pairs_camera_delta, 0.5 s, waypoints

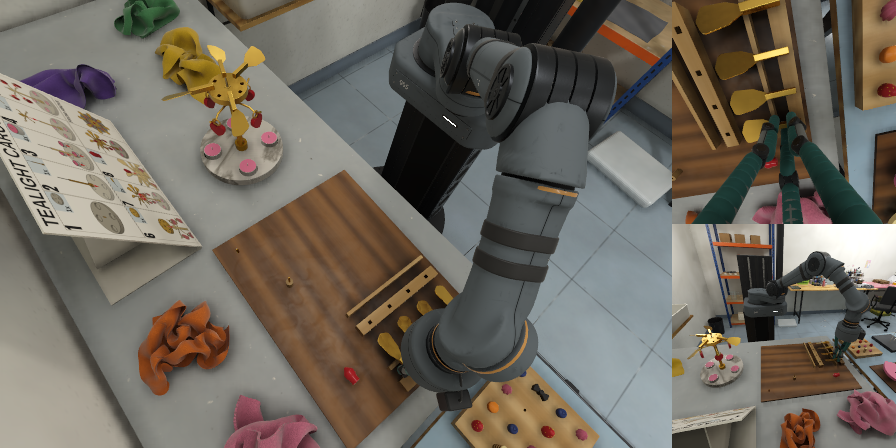R 129 246 626, -8 46 89, 93 36 -10, 14. Base. Camera 700, 8 -45 -89

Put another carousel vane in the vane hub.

position x=-17 y=-48 z=-21 rotation rx=-0.5 ry=+3.3 rz=+6.1 grip=-6 | base forward=+0 left=+0 turn_left=+0.0
